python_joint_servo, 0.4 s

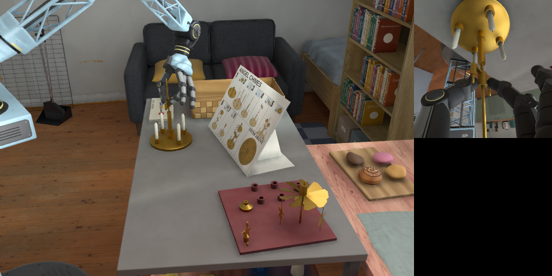R joints 12 55 25 81 -27 84 97, 704 -6 187, -51 -20 -83, 27 -96 7, 14, tips 0 -20 175, 30 95 176, 0 17 178, -30 94 176. Torso joints 588. Camera -62 -1254 798, 53 70 -48, 79 -61 -2
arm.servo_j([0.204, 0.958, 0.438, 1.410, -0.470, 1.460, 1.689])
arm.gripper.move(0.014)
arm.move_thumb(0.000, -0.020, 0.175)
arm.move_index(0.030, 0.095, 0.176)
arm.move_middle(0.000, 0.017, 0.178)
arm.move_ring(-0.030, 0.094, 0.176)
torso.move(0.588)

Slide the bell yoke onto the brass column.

arm.servo_j([0.200, 0.985, 0.428, 1.417, -0.481, 1.416, 1.700])
arm.gripper.move(0.000)
arm.move_thumb(0.000, -0.015, 0.173)
arm.move_middle(0.000, 0.008, 0.175)
arm.move_ring(-0.030, 0.095, 0.176)
